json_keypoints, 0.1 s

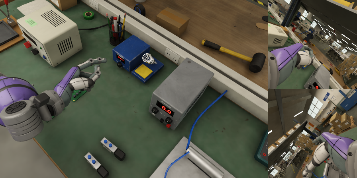R 473 70 421, 49 87 -2, 87 -49 5, 96, tips 15 -12 123, 21 106 124, 4 106 125, -13 107 122. L 449 462 313, 94 16 -30, 17 -99 -1, 0, tips 33 -78 94, 29 -110 121, 5 -40 64, -10 -38 59. Camera 496 130 770, 6 55 -83, 100 -4 4
{"right": {"points": [414.6, -34.8, 423.1, 422.6, 98.2, 418.3, 523.7, 41.8, 424.0], "thumb": [14.9, -12.0, 123.1], "index": [21.1, 105.6, 124.2], "middle": [3.9, 106.3, 125.3], "ring": [-12.6, 106.7, 121.6]}, "left": {"points": [336.9, 442.0, 349.1, 451.1, 451.9, 312.4, 447.7, 471.6, 312.6], "thumb": [33.1, -77.7, 94.4], "index": [29.0, -109.7, 121.0], "middle": [5.4, -40.1, 64.2], "ring": [-10.1, -37.6, 58.9]}}

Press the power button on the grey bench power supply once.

{"right": {"points": [414.6, -34.9, 423.1, 422.6, 98.1, 418.3, 523.7, 41.6, 424.1]}, "left": {"points": [362.8, 432.2, 317.9, 472.1, 436.6, 267.6, 469.9, 456.5, 268.5], "thumb": [33.3, -78.3, 95.1], "index": [28.7, -110.0, 120.8], "ring": [-9.4, -37.8, 58.9]}}
